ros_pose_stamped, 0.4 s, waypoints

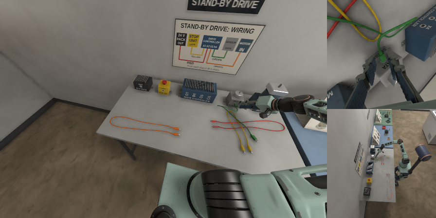R 587 -235 72, 51 44 -74, 3 85 53, 31. Base. Camera -7 154 642, 59 16 -79, 25 -97 0
pose: {position: {x: 0.5867, y: -0.2355, z: 0.0723}, orientation: {x: 0.088, y: 0.929, z: 0.260, w: 0.251}}
gripper: {position: 0.0308}
base: {forward: 0.0000, left: 0.0000, turn_left: 0.000}

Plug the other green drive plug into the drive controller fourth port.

pose: {position: {x: 0.5461, y: -0.2569, z: 0.0951}, orientation: {x: 0.285, y: 0.923, z: 0.223, w: 0.132}}
base: {forward: 0.0001, left: 0.0000, turn_left: 0.000}
